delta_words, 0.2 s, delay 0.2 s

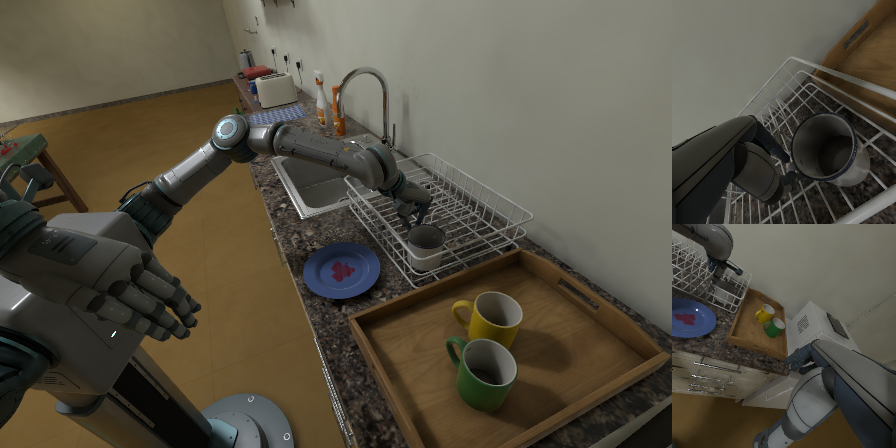R -256 279 228, 0 100 1, 100 0 -7, 93, tips 15 -10 122, 21 103 119, 4 105 123, -13 105 119, -28 101 98. L 143 489 619, -3 99 11, -92 1 -38, 1, tips 15 -33 122, 16 -62 122, 6 -36 86, -9 -31 78, -18 -32 70. Camera 593, -7 61 79, 99 11 0

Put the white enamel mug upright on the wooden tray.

R right 0 L left 1 down 19 close 1t502484494i503519493m500501497r501501497l501500498
